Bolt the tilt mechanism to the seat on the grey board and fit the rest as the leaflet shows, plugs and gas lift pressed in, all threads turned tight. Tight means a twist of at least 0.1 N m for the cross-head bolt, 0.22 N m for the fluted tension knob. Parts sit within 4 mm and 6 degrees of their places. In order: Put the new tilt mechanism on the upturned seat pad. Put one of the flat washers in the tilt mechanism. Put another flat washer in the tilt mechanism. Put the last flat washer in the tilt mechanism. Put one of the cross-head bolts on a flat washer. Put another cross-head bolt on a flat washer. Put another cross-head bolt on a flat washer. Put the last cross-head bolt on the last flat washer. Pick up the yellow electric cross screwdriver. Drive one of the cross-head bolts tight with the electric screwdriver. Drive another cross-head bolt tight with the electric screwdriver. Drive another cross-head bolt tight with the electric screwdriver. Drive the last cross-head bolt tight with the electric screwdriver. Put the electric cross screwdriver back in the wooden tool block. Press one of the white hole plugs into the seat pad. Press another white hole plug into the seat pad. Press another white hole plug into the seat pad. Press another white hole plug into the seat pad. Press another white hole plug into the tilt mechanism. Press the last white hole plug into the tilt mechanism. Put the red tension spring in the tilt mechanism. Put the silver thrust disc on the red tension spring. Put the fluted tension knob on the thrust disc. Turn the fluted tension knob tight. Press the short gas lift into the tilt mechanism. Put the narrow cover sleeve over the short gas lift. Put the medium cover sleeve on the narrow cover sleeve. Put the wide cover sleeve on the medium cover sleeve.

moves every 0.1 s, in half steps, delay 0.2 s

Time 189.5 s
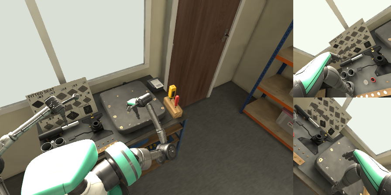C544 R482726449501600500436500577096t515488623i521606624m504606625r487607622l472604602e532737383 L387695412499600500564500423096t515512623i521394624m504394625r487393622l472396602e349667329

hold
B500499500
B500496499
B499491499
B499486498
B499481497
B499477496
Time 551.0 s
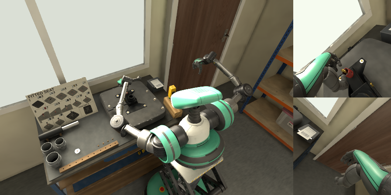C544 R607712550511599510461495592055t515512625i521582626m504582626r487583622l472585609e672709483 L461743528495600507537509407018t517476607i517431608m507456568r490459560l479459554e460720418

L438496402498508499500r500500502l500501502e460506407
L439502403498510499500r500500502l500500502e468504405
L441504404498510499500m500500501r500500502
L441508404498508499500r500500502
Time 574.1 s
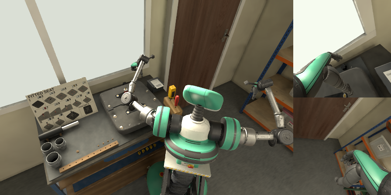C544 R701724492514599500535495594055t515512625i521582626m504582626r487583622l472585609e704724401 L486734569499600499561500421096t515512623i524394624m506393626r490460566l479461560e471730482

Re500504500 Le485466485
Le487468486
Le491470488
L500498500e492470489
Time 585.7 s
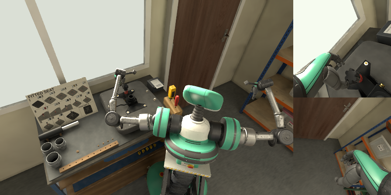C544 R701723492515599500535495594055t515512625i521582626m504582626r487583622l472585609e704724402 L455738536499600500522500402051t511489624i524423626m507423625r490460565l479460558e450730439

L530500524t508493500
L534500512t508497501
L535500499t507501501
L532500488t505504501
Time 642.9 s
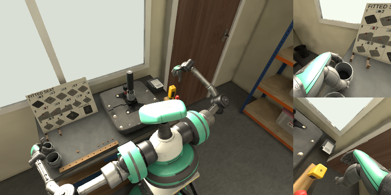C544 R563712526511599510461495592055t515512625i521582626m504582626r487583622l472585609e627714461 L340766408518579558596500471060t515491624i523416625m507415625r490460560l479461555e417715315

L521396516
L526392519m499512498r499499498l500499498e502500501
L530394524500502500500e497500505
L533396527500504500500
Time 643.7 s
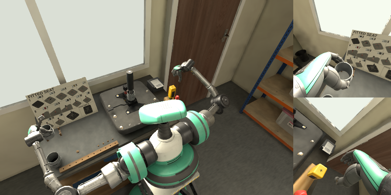C544 R564712526511599510461495592055t515512625i521582626m504582626r487583622l472585609e627714462 L353723417518580558595501469060t515491624i524416625m506415625r490458556l478459551e416712316

L555412541500504500500
L557416545
L563420548500502500500
L568424551
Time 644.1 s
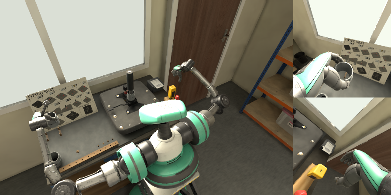C544 R564712526511599510461495592055t515512625i521582626m504582626r487583622l472585609e627714462 L364704426520580557594500467060t515491624i524417625m506415625r490458556l478459551e413707323

L570430552500504500500e491462541
L570434555e492454544
L574438557
L577446558500502500500
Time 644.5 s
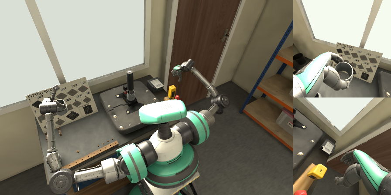C544 R564712526511599510461495592055t515512625i521582626m504582626r487583622l472585609e627714461 L379688437521580557594501465060t515491624i524417625m506416625r490458556l478459551e410699332

L579450559501504498500
L581454560501504498500
L582458563e507454554
L583462564502502501500e512450557
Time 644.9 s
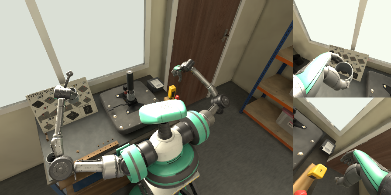C544 R564712526511599510461495592055t515512625i521582626m504582626r487583622l472585609e627714461 L396678450522580556593500463060t515491624i524417625m506416625r490458556l478459551e410690344

L586466563502502501500e516454559
L586472563500504500500e518458562
L585476565e522460567
L587480566e528460566
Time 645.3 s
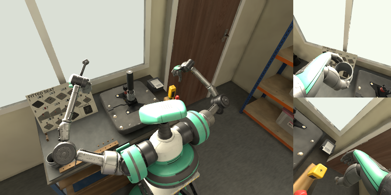C544 R564712526511599510461495592055t515512625i521582626m504582626r487583622l472585609e627714461 L415671464523580556592501462060t515491624i524417625m506416625r490458556l478459551e413680356

L589484567500502500500e532464566
L589486567e537466566
L589492567502502501500e541470566
L587496566502502501500e544474565
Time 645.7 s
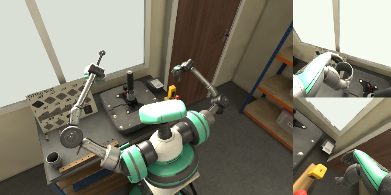C544 R564712526511599510461495592055t515512625i521582626m504582626r487583622l472585609e627714461 L436667480523580555592500460060t515491624i524417625m506416625r490458556l478459551e420672371

L588498564501504498500e549476568
L590500565e555480567
L589506567502502501500e559486567
L587508566502502501500e564490567
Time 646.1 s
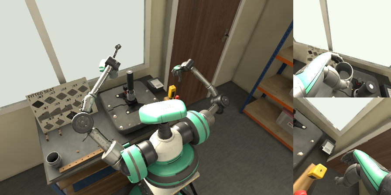C544 R564712526511599510461495592055t515512625i521582626m504582626r487583622l472585609e627714461 L453667492525580555591500459060t515491624i524417625m506416625r490458556l478459551e431667386

L584510562e565494561
L570512552e558498548
L550510537
L526504519
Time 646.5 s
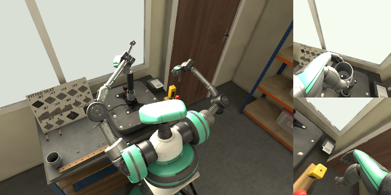C544 R564713526511599510461495592055t515512625i521582626m504582626r487583622l472585609e627714462 L472670507525580555591501458060t515491624i524417625m506416625r490458556l478459551e445665399

hold
L499498497
hold
hold
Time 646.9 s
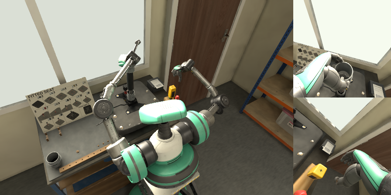C544 R564712526511599510461495592055t515512625i521582626m504582626r487583622l472585609e627714462 L474670508525579555591501458060t515491624i524417625m506416625r490458556l478459551e448666401

hold
L500512500
L498528499
L498546499
L498560499
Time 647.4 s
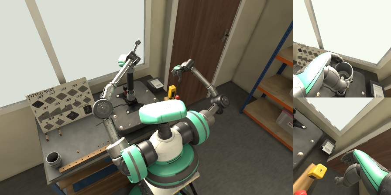C544 R564712526510599510461495592055t515512625i521582626m504582626r487583622l472585609e627714462 L474672509525579555591501458060t515491624i524417625m506416625r490458556l478459551e446667401

L498578499e469520494
L500592500e471522498
L501598498e471526498
L501602498e474530502
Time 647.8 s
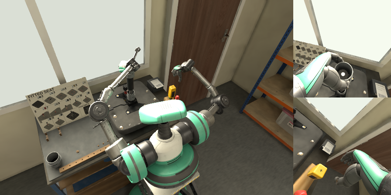C544 R564712526510599510461495592055t515512625i521582626m504582626r487583622l472585609e627714461 L474687508525579556591501458060t515491624i524417625m506416625r490458556l478459551e440671400

L500598500e478532506
L500596500e483530506
L498580499
L501560498
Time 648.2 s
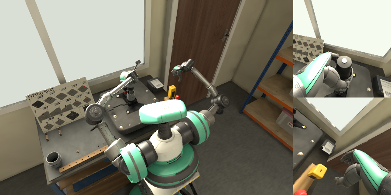C544 R564712526511599510461495592055t515512625i521582626m504582626r487583622l472585609e627714461 L474711508525579556591501458060t515491624i524417625m506416625r490458556l478459551e435678401

L501530498
hold
hold
L500500500
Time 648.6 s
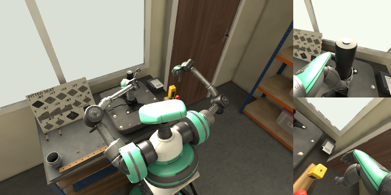C544 R564712526511599510461495592055t515512625i521582626m504582626r487583622l472585609e627714461 L474719508525579555591501458060t515491624i524417625m506416625r490458556l478459551e434681402

L500504500
L500506500
L498508499
L499508497
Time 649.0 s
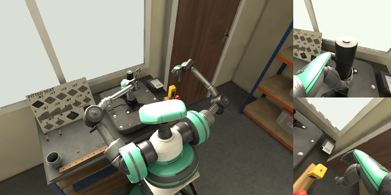C544 R564712526511599510461495592055t515512625i521582626m504582626r487583622l472585609e627714461 L474720508525579555591501458060t515491624i524417625m506416625r490458556l478459551e434681402

L501508498
L500508500
L500510500
L500510500
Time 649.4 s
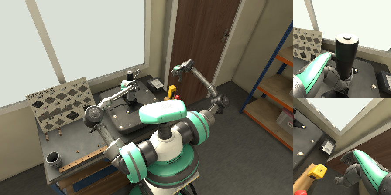C544 R564712526511599510461495592055t515512625i521582626m504582626r487583622l472585609e627714461 L474722508525579555591501458060t515491624i524417625m506416625r490458556l478459551e433682402

L501510498
L501510498
L500510500
L500510500
